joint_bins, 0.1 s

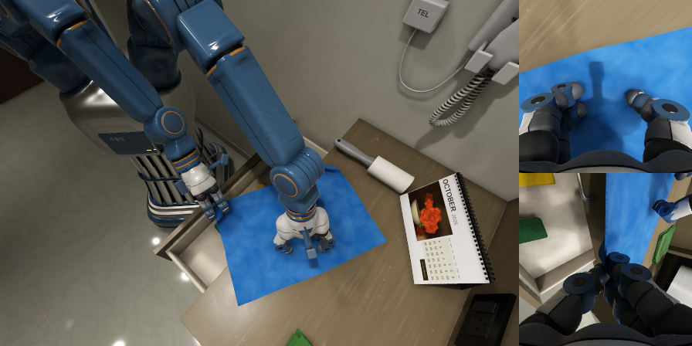R joints -58 70 -12 86 79 -15 -65, 474 316 876, 59 38 -71, 60 38 70, 0, tips 0 -5 116, 16 9 120, -20 5 118. L joints 15 49 -32 71 21 32 48, 571 519 867, 35 14 -93, 14 -99 -9, 51, tips 0 37 116, 15 -36 118, -15 -36 118. Torso joints 141. Camera 682 422 1420, -48 1 -88, 6 100 -2

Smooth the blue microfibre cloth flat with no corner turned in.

128 129 126 125 132 132 123 0 128 128 128 128 128 128 128 128 128 128 129 127 127 129 128 131 116 128 128 128 128 128 128 128 128 128 128
